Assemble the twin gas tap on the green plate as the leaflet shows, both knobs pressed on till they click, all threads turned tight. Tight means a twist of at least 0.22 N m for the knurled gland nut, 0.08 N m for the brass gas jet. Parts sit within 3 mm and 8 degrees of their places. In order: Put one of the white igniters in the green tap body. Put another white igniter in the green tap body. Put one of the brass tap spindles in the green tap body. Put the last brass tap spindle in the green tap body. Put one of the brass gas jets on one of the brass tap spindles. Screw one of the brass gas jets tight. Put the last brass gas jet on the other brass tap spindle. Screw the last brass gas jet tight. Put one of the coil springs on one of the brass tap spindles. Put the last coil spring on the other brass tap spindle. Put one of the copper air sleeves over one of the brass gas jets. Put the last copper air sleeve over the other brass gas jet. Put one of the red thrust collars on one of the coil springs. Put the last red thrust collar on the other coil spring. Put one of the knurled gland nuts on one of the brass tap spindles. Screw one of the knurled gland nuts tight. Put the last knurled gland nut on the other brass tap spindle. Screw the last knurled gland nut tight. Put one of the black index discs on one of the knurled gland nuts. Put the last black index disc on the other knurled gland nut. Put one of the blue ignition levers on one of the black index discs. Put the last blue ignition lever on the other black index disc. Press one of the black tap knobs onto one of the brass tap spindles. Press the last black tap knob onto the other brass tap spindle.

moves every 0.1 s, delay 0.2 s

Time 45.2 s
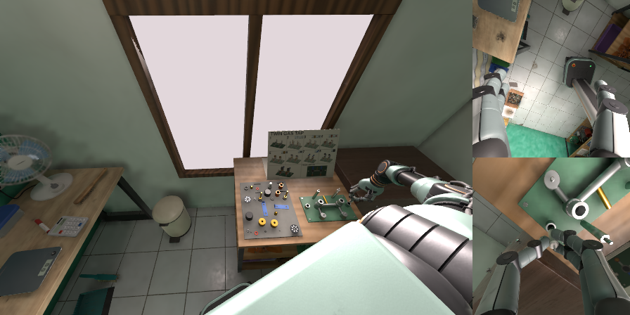C546 R654679351495600505421493561001t500490645i512508646m488508647e624582287 L365584255500600502590499543127t500575645i512426647m488426647e371561183 E474546

R499506498
R500506499
R500505499
R500503499
R500504498
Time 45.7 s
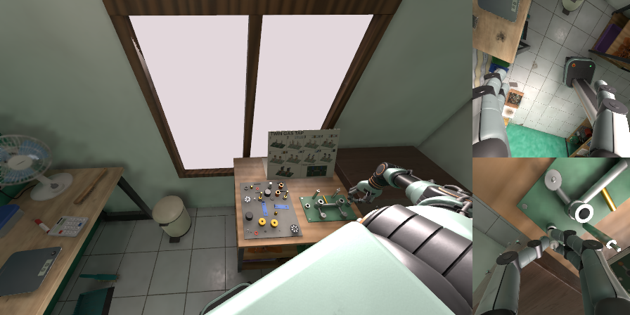C546 R654683350495600505421493561001t500490645i512508646m488508647e622585288 L365584255500600502590499543127t500575645i512426647m488426647e371561183 E474546

R500504499
hold
R500500499
hold
hold
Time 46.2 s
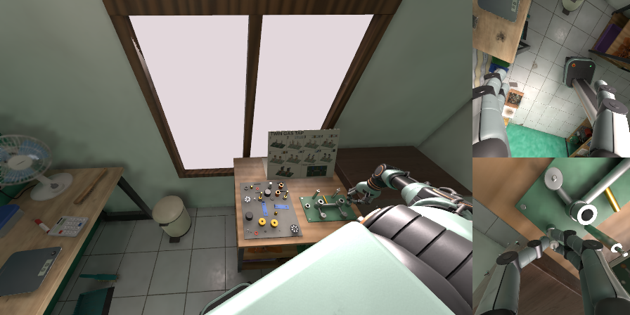C546 R654684350495600505421493561001t500490645i512508646m488508647e620587288 L365584255500600502590499543127t500575645i512426647m488426647e371561183 E474546

hold
hold
hold
R499499499
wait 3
R501504499
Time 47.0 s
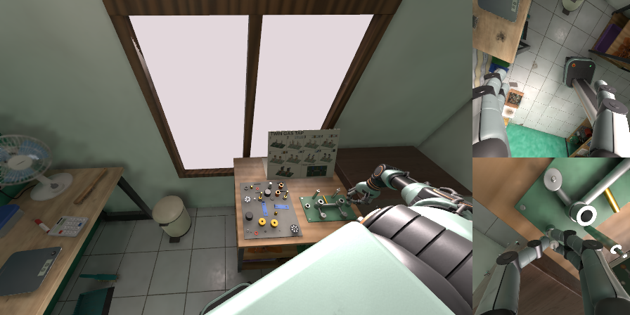C546 R654685350495600505421493561001t500490645i512508646m488508647e621587288 L365584255500600502590499543127t500575645i512426647m488426647e371561183 E474546

R501508499
R499508499
R499506499
hold
hold
